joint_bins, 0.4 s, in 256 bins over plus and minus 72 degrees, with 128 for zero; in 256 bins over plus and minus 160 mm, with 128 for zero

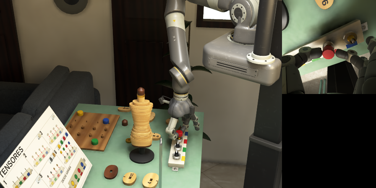R joints 17 82 32 138 59 -56 59, 267 119 56, 0 0 -100, 1 -100 0, 30, tips 0 -28 158, 30 98 175, 0 25 160, -30 99 175. Torso joints 971. Base. Camera -520 1336 981, 56 -69 -45, -78 -63 -1

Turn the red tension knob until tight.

136 132 133 129 133 121 157 26 128 134 126 128 143 119 128 119 124 128 143 118 125 128 128 128
